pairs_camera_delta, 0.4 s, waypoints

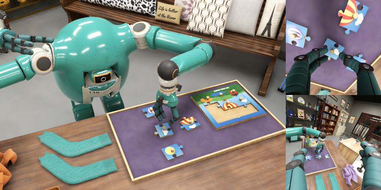R -316 -156 857, 99 16 -3, -8 33 -94, 126, tips 0 -75 146, 12 74 147, -12 74 147. L 93 96 1115, 3 78 63, 71 43 -56, 26, tips 0 22 146, 12 -21 147, -12 -21 147. Base. Camera 873, -2 -76 -65

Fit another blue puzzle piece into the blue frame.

R: position x=+0 y=-1 z=+0 rotation rx=-0.1 ry=+0.0 rz=-0.2 | L: position x=-6 y=+13 z=+6 rotation rx=+3.1 ry=-1.2 rz=+2.9 grip=+1 thumb thumb_x=+0 thumb_y=+0 thumb_z=+0 index index_x=+0 index_y=+0 index_z=+0 middle middle_x=+0 middle_y=+0 middle_z=+0 | base forward=+0 left=+0 turn_left=+0.0
